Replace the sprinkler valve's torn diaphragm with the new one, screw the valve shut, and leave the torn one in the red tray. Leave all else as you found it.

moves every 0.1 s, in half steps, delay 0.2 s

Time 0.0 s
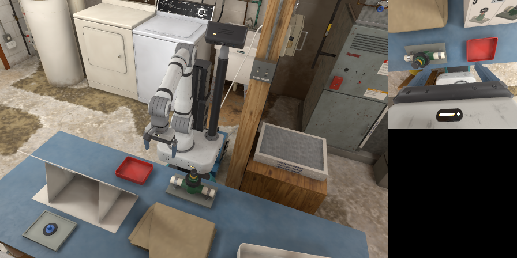C541 R482699439500600501406500534110e502629529

hold
R509502497500516500500
R523508496498542500494
R537514494498570500500
R548516492500590500496
R554518491500600500500
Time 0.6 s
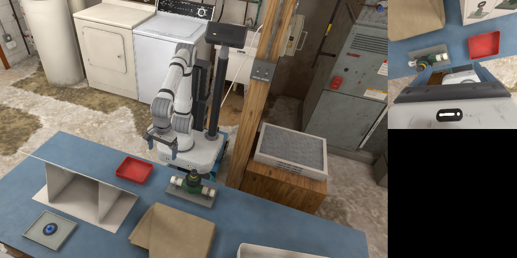C541 R485700438500600500415500552104e502629529

R557520489498604498496
R556520491498606498500
R554520491500606498497
R556520491500604498500
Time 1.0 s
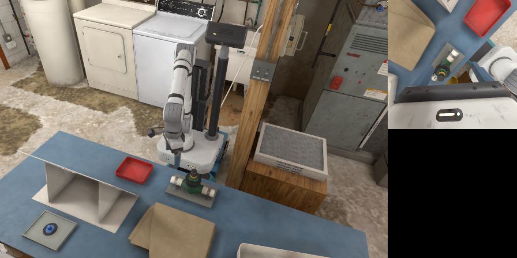C541 R496704437500600500470500595096e502629529

R556520491498604498496
R557518489498604498500
R555518489500604498500
R550518490500594498500
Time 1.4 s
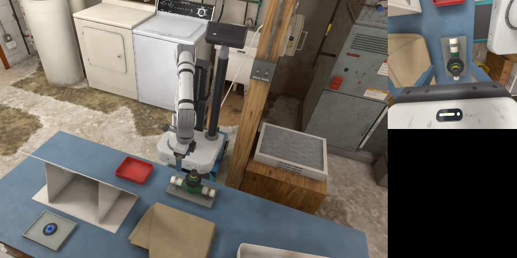C541 R508708435500600500543500590089e503629526

R542516493500580500497
R529510497500558500500
R517506497500534498500
R508502499498516498500
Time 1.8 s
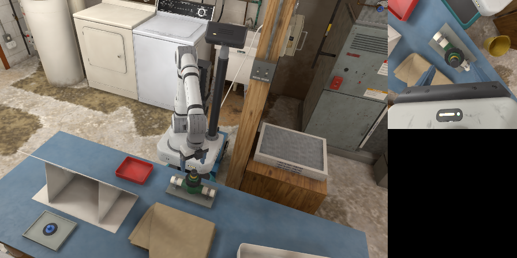C541 R518712433499600501588500547086e504629522

hold
R500498500500502500500
R500500500
hold
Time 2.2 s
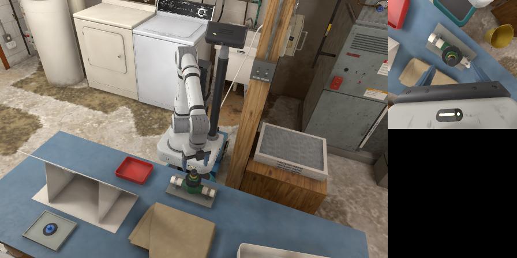C541 R519712433500600500593500537086e504629522

hold
hold
R498502500
R498512500
R500528500
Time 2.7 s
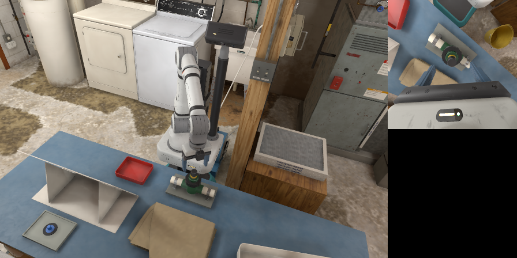C541 R519712433500600500593500537086e504629521

R500552500
R500568502
R500574502
R500570500
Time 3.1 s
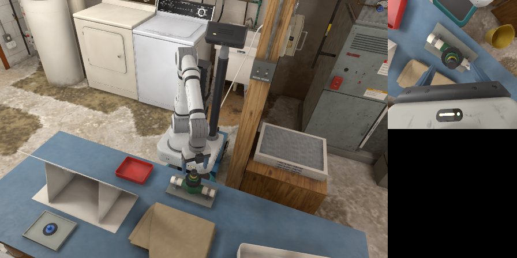C541 R519718432500600500593500537086e504629520

R500554500
R500534500
R500518500
R500510500
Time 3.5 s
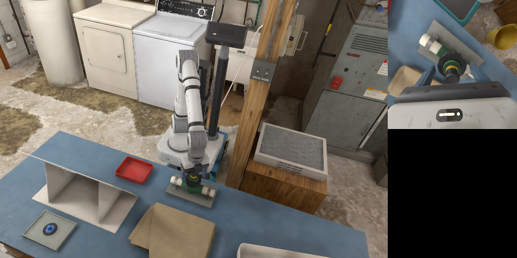C541 R519732433500600501593500537086e505630514

R500506500
hold
hold
R500500500500500500472
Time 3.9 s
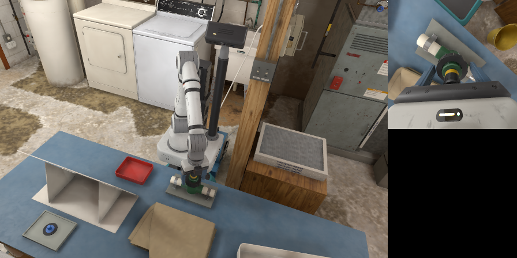C541 R519735433500600500593500537086e505630513

hold
hold
hold
hold
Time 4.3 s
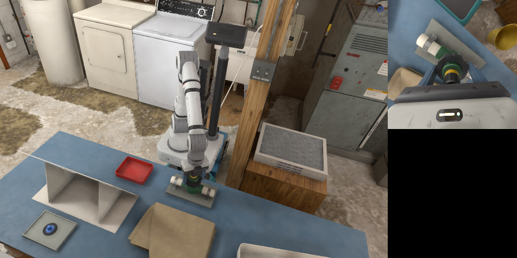C541 R519735433500600500593500537072e505630513

hold
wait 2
R502498500500482500500
R502498500500460500500
R502498500500430500500
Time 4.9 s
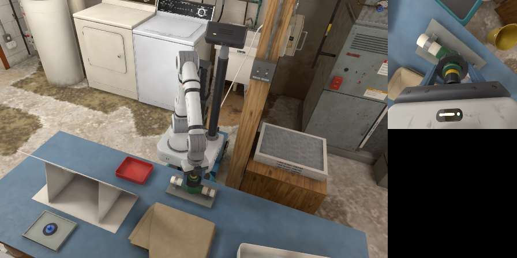C541 R519735433500600500593500538071e505630513

R502498500500408502500
R502498500500394502500
R502498500500390502500
R502498500498390502500
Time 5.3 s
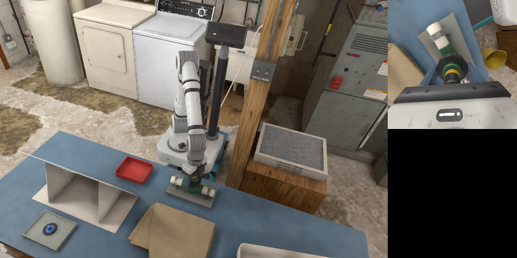C541 R519735433500600501560499580071e505630513

R502498500498390500500
R502498502498390500500
R502498502498390500500
R502498502498390502500
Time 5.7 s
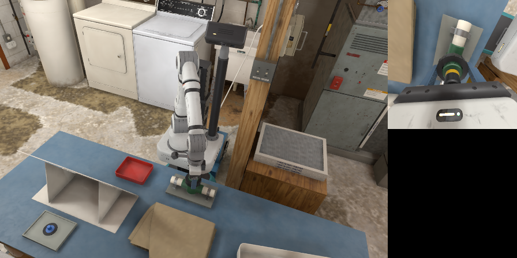C541 R519735433500600501487499599071e505630513

R502498502498390502500
R502498502500390500500
R502498502500390500500
R502498502500390500500
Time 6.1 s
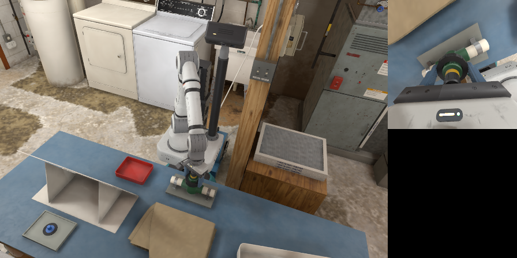C541 R519735432500600500421500561071e505630513

R502498502500390500500
R502498502500390500500
R502498502500390502500
R500498502500390502500
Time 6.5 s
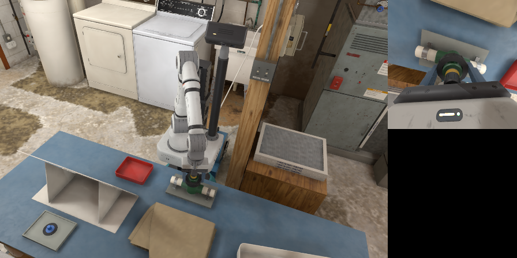C541 R519735432500600500401500487071e505630513

R500498502500390502500
R500498502500390502500
R500498502500390502500
R500498502498390502500
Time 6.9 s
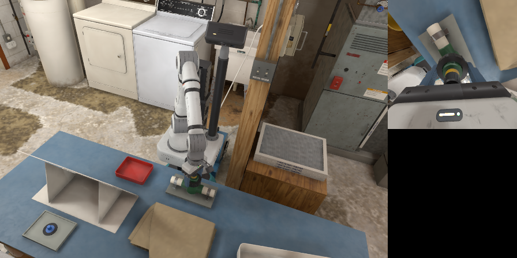C541 R519735433501600501439501421071e505630513

R500498502498390502500
R500498502498390502500
R500498502498390502500
R500498502498390502500
